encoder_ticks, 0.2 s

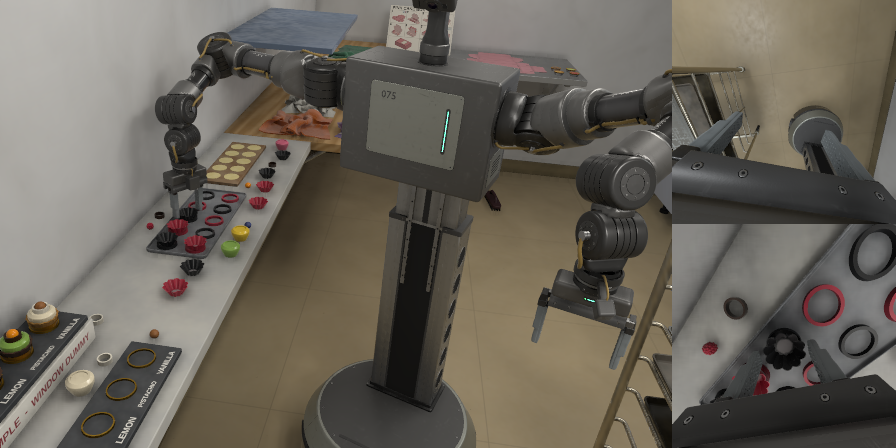R joints 83 104 -109 117 -65 -10 25, 215 -599 884, 0 0 -100, -97 26 0, 64. L joints -46 131 29 109 -58 18 140, 474 441 1045, 0 0 -100, 0 -100 0, 110. Torso joints 786. Base. Camera 1325 421 1644, -79 -39 -47, -47 88 6
2992,3233,805,3374,1304,1938,2331,64,1528,3544,2377,3287,1389,2258,3645,110,786,0,0,2048

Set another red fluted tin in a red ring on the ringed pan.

3002,3217,886,3413,1213,1961,2401,64,1526,3545,2377,3284,1390,2259,3644,110,786,0,0,2048
